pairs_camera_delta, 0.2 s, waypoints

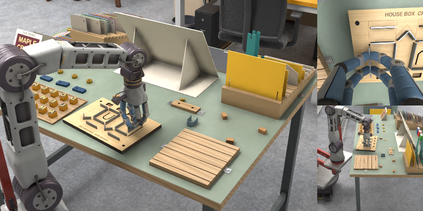R -82 59 1557, 1 85 53, -75 -34 57, 0, tips 18 -7 146, 18 6 146, -18 7 146, -18 -6 147. Base. Camera 1758, -3 -85 -53

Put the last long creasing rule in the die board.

position x=+1 y=+4 z=+3 rotation rx=+0.2 ry=+0.6 rz=-0.1 thumb thumb_x=+0 thumb_y=+8 thumb_z=-4 index index_x=+0 index_y=-13 index_z=-6 middle middle_x=+0 middle_y=-13 middle_z=-6 ring ring_x=+0 ring_y=+15 ring_z=-7 | base forward=+0 left=+0 turn_left=+0.0
